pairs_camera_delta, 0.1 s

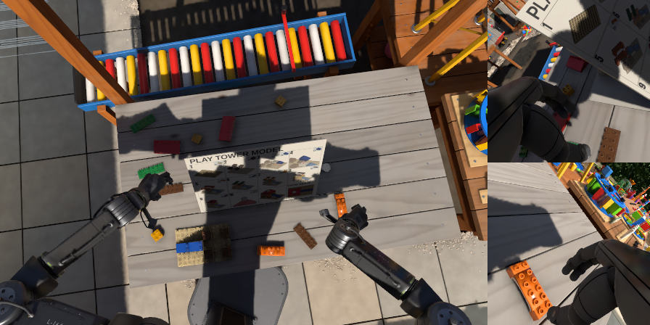R 347 173 1063, 1 15 99, 85 -52 7, 42, tips 13 12 104, 20 67 105, 5 67 105, -9 34 55, -18 33 50. L -254 84 1013, 2 19 98, -50 85 -16, 42, tips 13 -12 104, 20 -66 105, 6 -67 105, -8 -34 55, -18 -33 50. Base. Camera 1933, 1 -17 -98

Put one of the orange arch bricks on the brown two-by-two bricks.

R: position x=+3 y=-10 z=+22 rotation rx=-0.7 ry=+1.0 rz=+11.5 grip=+1 thumb thumb_x=+0 thumb_y=+0 thumb_z=+0 index index_x=+0 index_y=+1 index_z=+0 ring ring_x=+0 ring_y=+0 ring_z=-1 little little_x=+0 little_y=+0 little_z=+0 | L: position x=+0 y=+0 z=+0 grip=-1 thumb thumb_x=+0 thumb_y=+0 thumb_z=+0 middle middle_x=+0 middle_y=-1 middle_z=+0 ring ring_x=+0 ring_y=+0 ring_z=+0 little little_x=+0 little_y=+0 little_z=+0 | base forward=+0 left=+0 turn_left=+0.0
